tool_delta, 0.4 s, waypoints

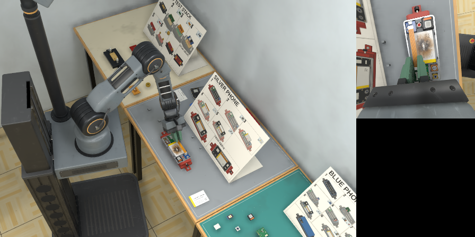R 81 1500 1025, 26 85 -46, -86 -1 -51, 11. Base. Camera 1560, 5 80 60, 100 -6 0

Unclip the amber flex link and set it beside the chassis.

R529540508501500499489 B501500500
